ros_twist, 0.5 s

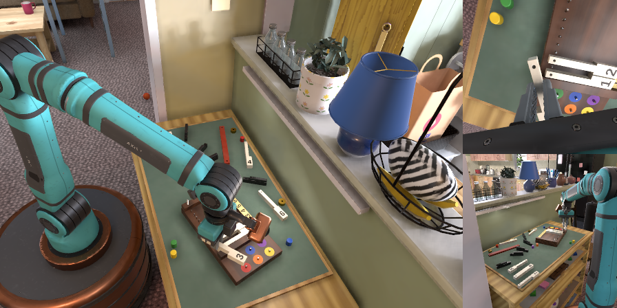R 663 -60 103, 0 0 -100, 19 98 0, 11. Camera 805 -502 863, -19 70 -68, 95 31 5

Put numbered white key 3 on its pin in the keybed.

twist: {linear: {x: -0.012, y: 0.051, z: 0.012}, angular: {x: 0.00, y: 0.00, z: 0.73}}
gripper: {position: 0.008}
